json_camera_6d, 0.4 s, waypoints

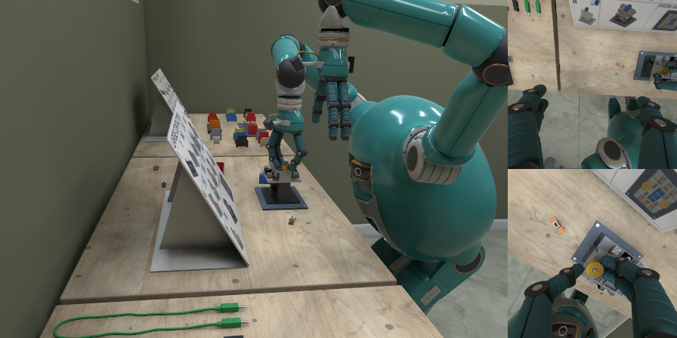R 85 -14 1064, -2 94 33, -71 -25 65, 25, tips 0 -22 146, 12 21 146, -12 21 146. L 146 -91 811, -3 95 32, -14 -32 94, 126, tips 0 75 145, 12 -74 147, -12 -74 147. Base. Camera 443, 3 -95 -32
{"right": {"position": [0.085, -0.014, 1.064], "rotation": [-0.699, 0.220, -0.681, -0.715, -0.246, 0.655], "gripper": 0.025, "thumb": [0.000, -0.022, 0.146], "index": [0.012, 0.021, 0.146], "middle": [-0.012, 0.021, 0.146]}, "left": {"position": [0.146, -0.091, 0.811], "rotation": [-0.989, 0.019, -0.146, -0.145, -0.318, 0.937], "gripper": 0.126, "thumb": [0.000, 0.075, 0.145], "index": [0.012, -0.074, 0.147], "middle": [-0.012, -0.074, 0.147]}, "base": [0.000, 0.000, 0.000]}

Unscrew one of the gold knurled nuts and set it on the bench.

{"right": {"position": [0.085, -0.014, 1.065], "rotation": [-0.606, 0.248, -0.756, -0.795, -0.219, 0.566], "gripper": 0.016, "thumb": [0.000, -0.016, 0.145], "index": [0.012, 0.017, 0.146], "middle": [-0.012, 0.019, 0.146]}, "left": {"position": [0.147, -0.091, 0.811], "rotation": [-0.989, 0.018, -0.147, -0.145, -0.318, 0.937], "gripper": 0.126, "thumb": [0.000, 0.075, 0.145], "index": [0.012, -0.074, 0.147], "middle": [-0.012, -0.074, 0.147]}, "base": [0.000, 0.000, 0.000]}
